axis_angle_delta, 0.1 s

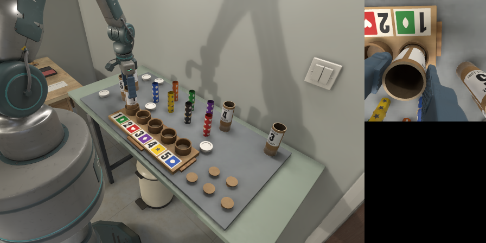R 366 297 135, 0 2 -100, -2 100 2, 48. Base. Camera 191 -571 667, 35 69 -63, 90 -43 3

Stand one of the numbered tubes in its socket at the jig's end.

position: 0.0 0.0 0.0; gripper: 6.4
base: 0.0 0.0 0.0
